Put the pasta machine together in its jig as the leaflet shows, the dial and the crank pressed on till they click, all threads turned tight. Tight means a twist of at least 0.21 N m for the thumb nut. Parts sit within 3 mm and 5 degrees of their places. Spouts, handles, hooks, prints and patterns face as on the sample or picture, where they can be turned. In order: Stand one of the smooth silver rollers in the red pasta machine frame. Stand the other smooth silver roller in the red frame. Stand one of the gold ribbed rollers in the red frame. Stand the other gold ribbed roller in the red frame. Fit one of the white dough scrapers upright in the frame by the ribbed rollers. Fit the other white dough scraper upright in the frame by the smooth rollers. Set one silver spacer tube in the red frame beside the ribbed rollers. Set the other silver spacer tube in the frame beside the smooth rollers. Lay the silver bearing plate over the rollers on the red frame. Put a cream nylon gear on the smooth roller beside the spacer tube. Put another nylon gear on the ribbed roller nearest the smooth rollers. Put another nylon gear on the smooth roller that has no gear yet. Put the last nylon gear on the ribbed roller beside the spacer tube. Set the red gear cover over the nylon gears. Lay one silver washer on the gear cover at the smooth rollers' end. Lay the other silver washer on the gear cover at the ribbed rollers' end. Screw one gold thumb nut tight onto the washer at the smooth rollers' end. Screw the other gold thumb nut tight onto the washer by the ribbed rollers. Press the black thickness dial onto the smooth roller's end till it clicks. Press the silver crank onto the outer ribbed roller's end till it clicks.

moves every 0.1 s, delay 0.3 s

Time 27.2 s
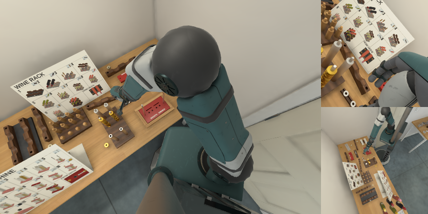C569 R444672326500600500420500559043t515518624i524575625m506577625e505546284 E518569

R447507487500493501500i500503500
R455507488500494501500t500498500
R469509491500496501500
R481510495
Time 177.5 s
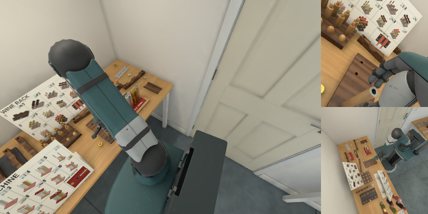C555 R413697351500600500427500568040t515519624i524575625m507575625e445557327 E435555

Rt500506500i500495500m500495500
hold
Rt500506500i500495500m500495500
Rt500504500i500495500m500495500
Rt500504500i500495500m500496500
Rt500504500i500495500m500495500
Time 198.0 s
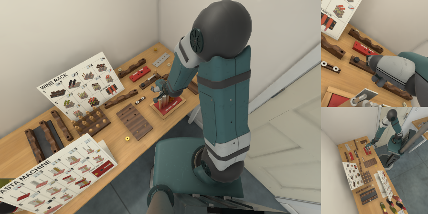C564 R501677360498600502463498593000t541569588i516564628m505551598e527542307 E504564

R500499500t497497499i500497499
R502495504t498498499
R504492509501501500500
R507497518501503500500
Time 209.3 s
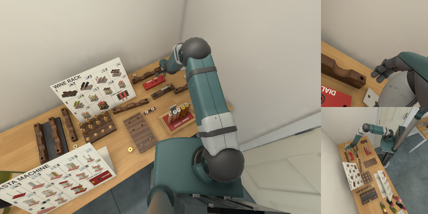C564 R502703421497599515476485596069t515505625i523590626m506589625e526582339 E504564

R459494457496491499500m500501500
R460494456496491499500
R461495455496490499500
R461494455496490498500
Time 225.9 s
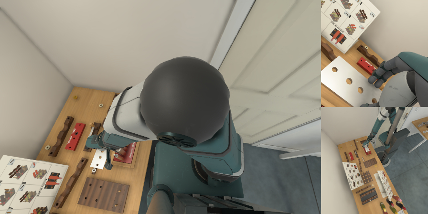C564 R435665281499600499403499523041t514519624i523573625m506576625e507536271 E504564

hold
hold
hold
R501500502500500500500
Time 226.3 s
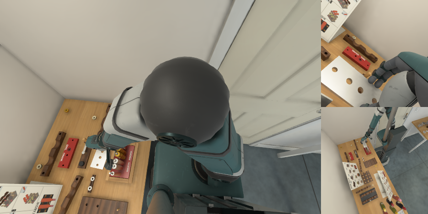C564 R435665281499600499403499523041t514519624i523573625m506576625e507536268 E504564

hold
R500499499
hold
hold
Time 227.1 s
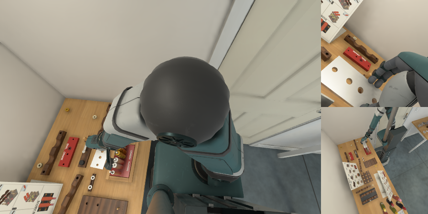C564 R435664281499600499403499523041t514519624i523573625m506576625e507536269 E504564

R508509509500502500500
R507508508500502500500
hold
R502501502
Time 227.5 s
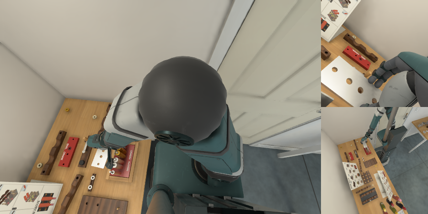C564 R436666283499600499403499524041t514519624i523573625m506576625e506536271 E504564

hold
hold
hold
R504504493501498500500
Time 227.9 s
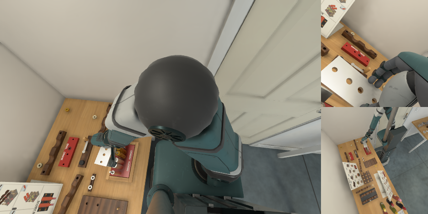C564 R438668285499600500403499526041t514519624i523573625m506576625e505537271 E504564

R509509485501495500500
R513512479501494499500
R512512479501494499500
R510513484501495500500
R506512489501496500500
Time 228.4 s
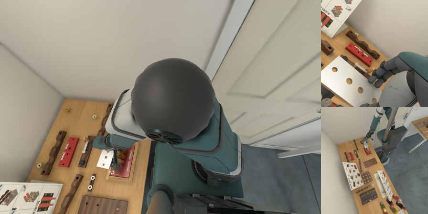C564 R441671280499600501402499520041t514519624i523573625m506576625e503538270 E504564

R503507494
hold
hold
hold
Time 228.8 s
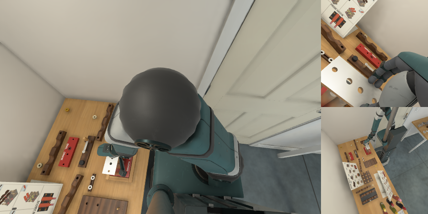C564 R444676275500600502401499515041t514519624i523573625m506576625e500540269 E504564

hold
R500500499
R500501499
hold
hold
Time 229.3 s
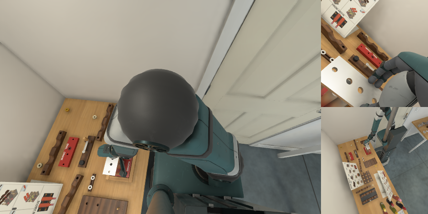C564 R444676275500600502401499515041t514519624i523573625m506576625e500540269 E504564

hold
R500501500
R500502500
R500503500
R501503500
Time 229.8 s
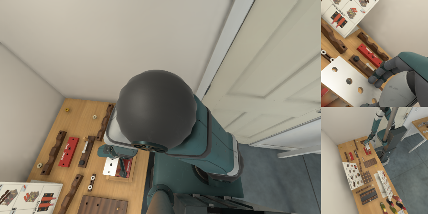C564 R443677275500600502401499515041t514519624i523573625m506576625e499540269 E504564

R501503500
R501502500
R500501500
hold
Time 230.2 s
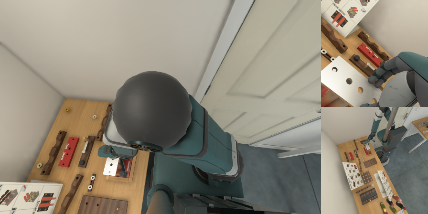C564 R444678275500600502401499515041t514519624i523573625m506576625e498541269 E504564

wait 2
R500504500
R500508500
R500510500
R500508500
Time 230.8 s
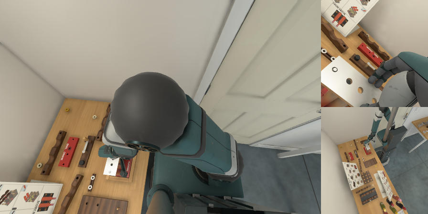C564 R443678275499600502401499515041t514519624i523573625m506576625e497542269 E504564

R501505500
hold
hold
hold
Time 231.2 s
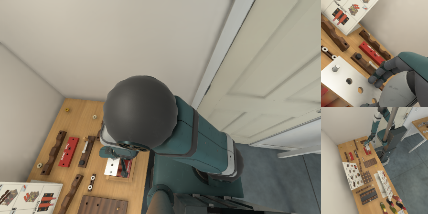C564 R443682275500600502401499515041t514519624i523573625m506576625e493544270 E504564

R500500500
R500502500
R500503500
R500503500
R500502500
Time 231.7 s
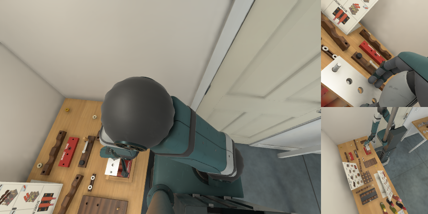C564 R444683275500600502401499515041t514519624i523573625m506576625e493545270 E504564

R500502499
hold
hold
hold
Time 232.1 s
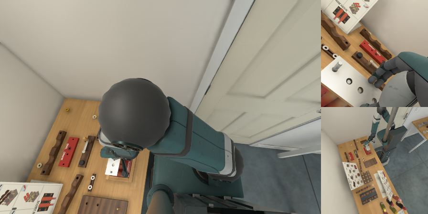C564 R443684275499600502401499515041t514519624i523573625m506576625e491546270 E504564

R501503500
R501506500
R500507500
R500506500
R500504500
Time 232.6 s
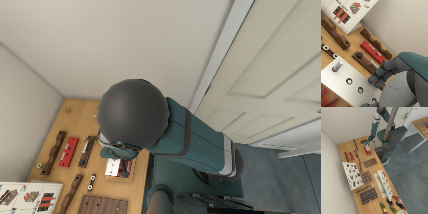C564 R444685275500600502401499515041t514519624i523573625m506576625e490547271 E504564

hold
hold
hold
R501500500t503524494i499491498m500488496
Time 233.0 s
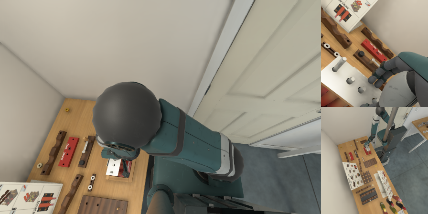C564 R443688275499600502401499515041t514519624i523573625m506576625e488549271 E504564

Rt502509499i500501500m500498499
Rt502492501i500512501m500509500
Rt502485500i500516500m500513500
Rt501482500i501516500m500512500
Ri500506500m500506500
Rt500497500i500501500
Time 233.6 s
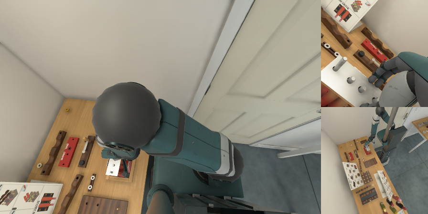C564 R443688275499600502401499515049t515517625i523580626m506581625e488549271 E504564

hold
Rt500502500
hold
hold
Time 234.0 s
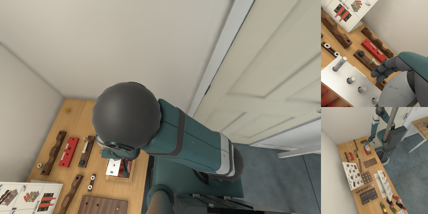C564 R444688275500600502401499515071t515504624i524589625m506590625e488549271 E504564

R500493500
R500486500
R500479500
R500475500
R500477500
R501482500
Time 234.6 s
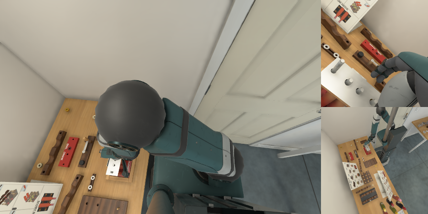C564 R444684275500600502401499515070t515504624i524589625m506590625e493545270 E504564

R500490500
R500496500
hold
hold
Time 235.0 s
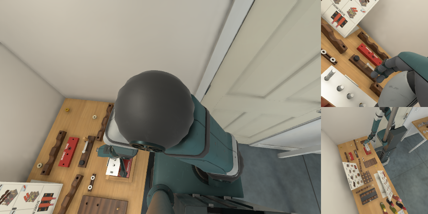C564 R444676275499600502401499515070t515504624i524589625m506590625e500539269 E504564

Ri500501500m500499500
Rt500496500i498505500m499487497
Rt500490500i495511500m498466481
Rt500486499i493513498m499460463
Rt500488499i494510498m501471460
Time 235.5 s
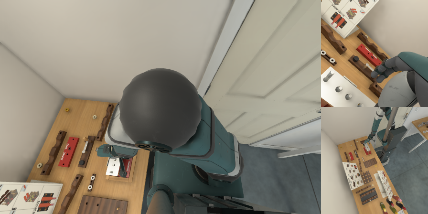C564 R444675275500600502401499515070t515504624i523591626m506586625e500539269 E504564

Rm501488473
hold
Rm501499494
Rm500500496
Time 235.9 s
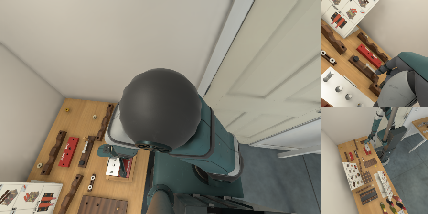C564 R444675275500600502401499515072t515488623i516606624m506544581e500539269 E504564

R498498502t500515501i500488502
R496495505500501500500t500516500
R491498511500503500500t500514497i500488500m500500499
R486505518500504500500t500510491i500489492
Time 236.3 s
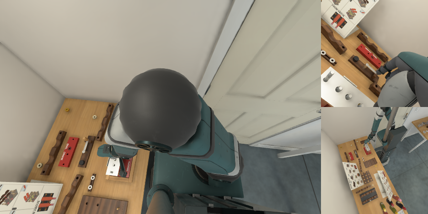C564 R443675275500600502401499515066t515492624i515602625m506543575e501539269 E504564

R479514526500506500500t501512484i500489487
R473519533500507500500t501510486i501489484
R470521538500508500500t501510491i501490489
R469522541500508500500t500503497i500497495
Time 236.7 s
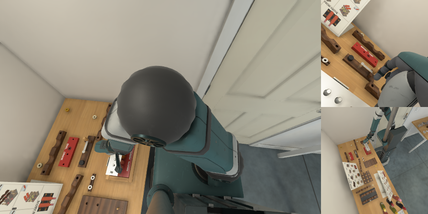C564 R437677282500600502402499520037t516511615i516583618m506543574e497542272 E504564

R469522541500507501500t500504499i500497499
R469523541500507501500t499501499i500498499
R469523541500506501500t500506499i501492498m500500498
R469522541500506500500t500501500i500498500m501500500
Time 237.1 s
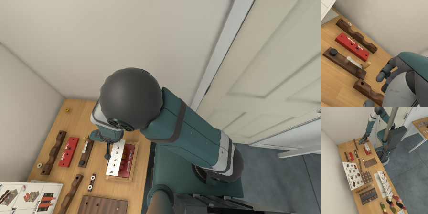C564 R425686297500600501405500531025t517519606i516575608m506543574e487553281 E504564

R469522541500505500500t501506499i501493499m500500498
R470523542500505501500t500498500i499502501m500500501
R470523542500505501500t500498501
R470523541500505501500t500497501i499504501
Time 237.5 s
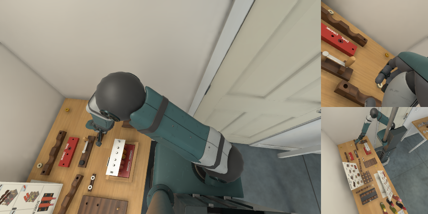C564 R412695314501600500408501538018t516524606i517570607m506543573e479566289 E504564

R469522541500504501500
R469523541500504501500
R471522539500504501500
R473520536500503501500
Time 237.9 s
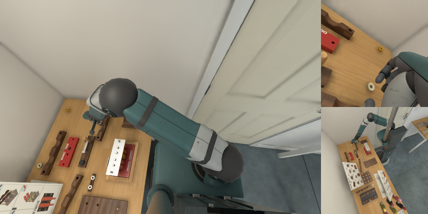C564 R399705331501600500411501545021t517522606i517572607m506543574e474582297 E504564

R479518529501502501500
R487517519
R493513510500501501500
R497507504
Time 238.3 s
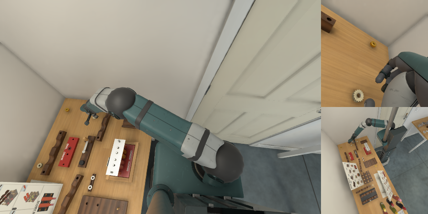C564 R388714345501600500413501549021t517522606i517572608m506543574e472601303 E504564

hold
hold
hold
R501508497
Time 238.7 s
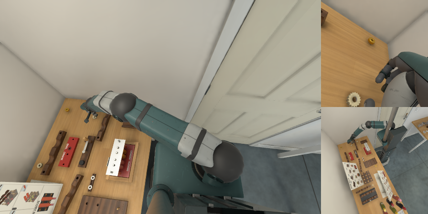C564 R387718348500600500413500550021t517522606i517572608m506543574e472608303 E504564

R502518495500499500500
R502527495
R500529498
R500525499
R500518500
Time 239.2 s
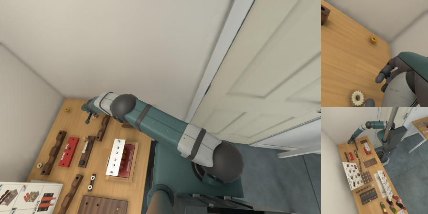C564 R387722347500600500413500549021t517522606i517572608m506543574e471613303 E504564

R501508500
R501503500
hold
hold
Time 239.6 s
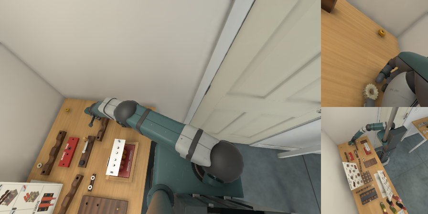C564 R387732346500600500413501549021t517522606i517572608m506543574e472621303 E504564

Rt501505500i501495500
hold
Ri501495500
Rt500502500i500495500
Ri500495500
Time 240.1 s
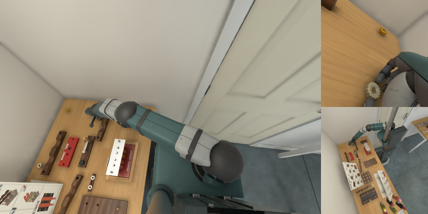C564 R387732346500600500413500549018t517524607i517570608m506543574e472621303 E504564

Rt500502500i500495500
Ri500499500
Rt500501499i500499499
Rt500503498i501497498m500500497
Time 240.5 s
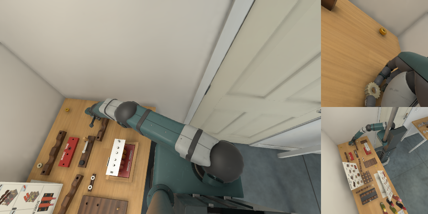C564 R387732346500600500413500549012t517527607i518564608m506543574e472621303 E504564

Rt500504498i501495497
Ri501495498m500500497
R500497500t500504499i501493498m500500497
R500494500m500500497
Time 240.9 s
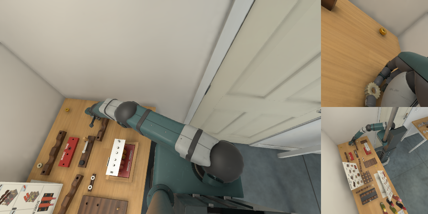C564 R387732346500600500413500549010t517528606i518563607m506543572e472621303 E504564

R500489500m500500497
R500486500m500500497
R501485500
R500486500m500500497
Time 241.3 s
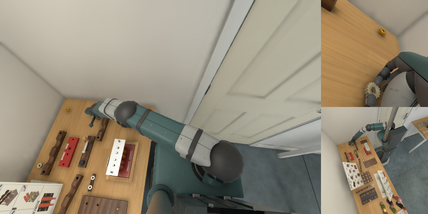C564 R387730346500600500413500549010t517529607i518563608m506543569e472618303 E504564

R500491500
hold
Rm500501498
hold
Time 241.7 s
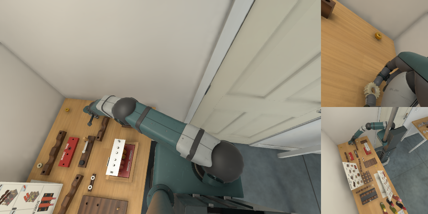C564 R387724346500600500413500549009t517529607i518563608m506544565e471613303 E504564

hold
R501489498
R503477496
R509468487500499500500
R517468476500497500500
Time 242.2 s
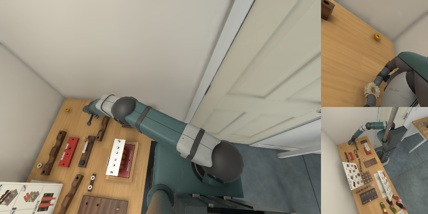C564 R387724346500600500413500549010t517529607i518563608m506545563e471611303 E504564

R523472465500496500500
R527478459500496500500
R529482456500496500500
R529482456500495499500
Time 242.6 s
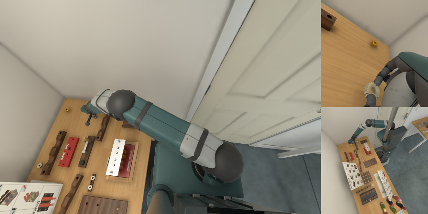C564 R392712339500600500412499547010t517529607i518563608m506545563e472592300 E504564

R529482456499495499500
R529482456499495499500
R530483455500494499500
R530483455500494499500
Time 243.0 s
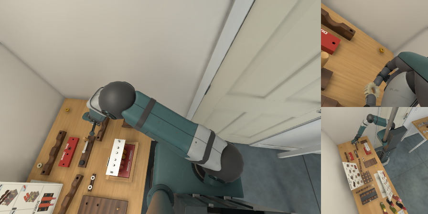C564 R403704322499600501409499541010t517529607i518563608m506545563e475575292 E504564

R530483455500494499500
R529482456499493500500
R530482456500493500500
R530483455499492499500
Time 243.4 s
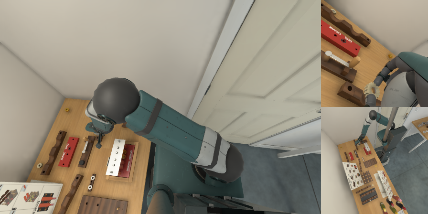C564 R416696304499600500406499534010t517529607i518563608m506545563e479563284 E504564

R530483455499492499500
R530483456499491499500
R529484457500491500500
R528485459500491500500
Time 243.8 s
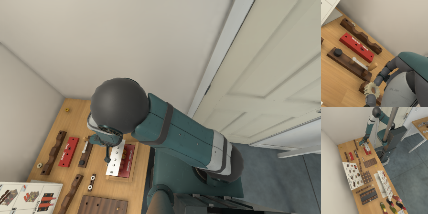C564 R428689286500600500403500524010t517529607i518563608m506545563e486552275 E504564

R522488467499493500500
R515491476499495499500
R508495487
hold
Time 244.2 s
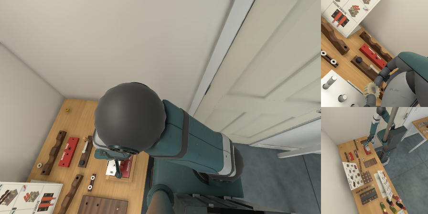C564 R440683270499600501401499511010t517529607i518563608m506545563e493545267 E504564

R500500498500499500500
hold
hold
hold
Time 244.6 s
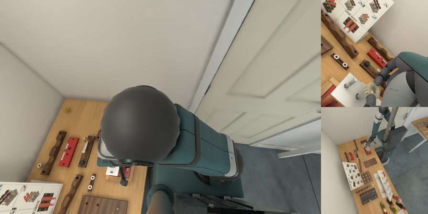C564 R443681266500600500400500508010t517529607i518563608m506545563e494543265 E504564

R500507500
R500513500
R499514500
R499511500
